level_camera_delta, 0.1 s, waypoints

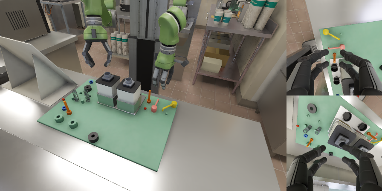R -181 307 576, 5 94 -33, 99 0 15, 43, tips 18 -29 146, 18 30 147, -18 29 147, -18 -29 147. L 101 373 538, -1 100 1, -50 1 -86, 28, tips 18 22 146, 18 -22 146, -18 -22 146, -18 22 146. Base. Camera 1353, 3 64 77, 100 -4 0

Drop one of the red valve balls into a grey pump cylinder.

R471492510505500501500t500501501i500500500m500500500r500500500 L462551473499514501493t500495499i500506499m500506499r500494499 B500500500
